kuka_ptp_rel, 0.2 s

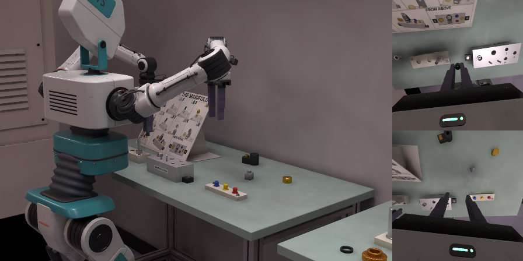R joints 143 55 -123 105 -60 96 -119, 401 -293 1065, 0 0 -100, -30 -95 0, 52. L joints 126 15 -108 111 122 -74 77, 339 21 975, -1 1 -100, -14 -99 -1, 16. Torso joints 312. Base. Camera -1121 -1632 1462, 71 67 -22, 69 -73 0

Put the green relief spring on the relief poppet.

L: PTP_REL {A1 -1.00, A2 -8.58, A3 1.58, A4 -5.25, A5 0.86, A6 1.01, A7 3.36}
L: GRIP(0.0)
